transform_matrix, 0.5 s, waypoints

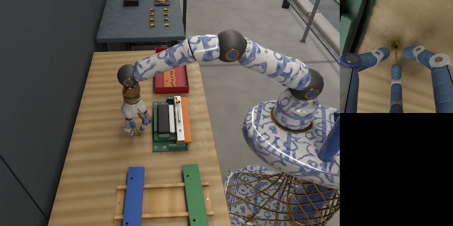R 614 245 22, 0 0 -100, 91 40 0, 25, tips 0 -21 147, 18 10 147, -18 10 146. Base. Camera 237 869 822, 25 -66 -71, -94 -35 -1
matrix: -0.404 0.915 0.004 0.614 0.915 0.404 0.003 0.245 0.002 0.005 -1.000 0.022; gripper: 0.025; thumb: 0.000 -0.021 0.147; index: 0.018 0.010 0.147; middle: -0.018 0.010 0.146
base: 0.000 0.000 0.000

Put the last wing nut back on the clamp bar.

matrix: -0.412 0.911 0.004 0.614 0.911 0.412 0.003 0.245 0.002 0.005 -1.000 0.020; gripper: 0.015; thumb: 0.000 -0.016 0.147; index: 0.013 0.007 0.147; middle: -0.014 0.008 0.146
